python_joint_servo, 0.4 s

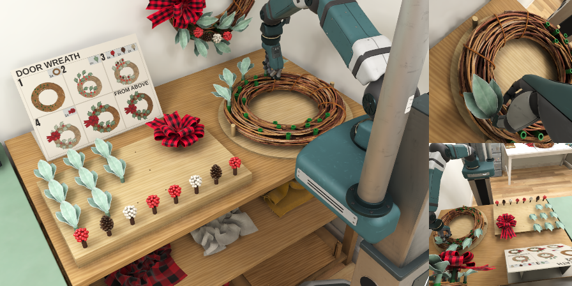R joints 16 65 61 53 170, 703 -188 61, 61 -6 -79, -79 7 -61, 3, tips 14 38 123, 17 70 108, 6 43 74. Torso joints 717. Base. Camera -434 761 940, 65 -41 -64, -55 -83 -3
arm.servo_j([0.271, 1.136, 1.061, 0.933, 2.961])
arm.gripper.move(0.003)
arm.move_thumb(0.014, 0.038, 0.123)
arm.move_index(0.017, 0.070, 0.108)
arm.move_middle(0.006, 0.043, 0.074)
torso.move(0.717)
base.move(0.000, 0.000, 0.000)

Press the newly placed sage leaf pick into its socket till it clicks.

arm.servo_j([0.271, 1.181, 1.020, 0.943, 2.961])
arm.gripper.move(0.000)
arm.move_thumb(0.015, 0.045, 0.121)
arm.move_middle(0.006, 0.043, 0.075)
torso.move(0.716)
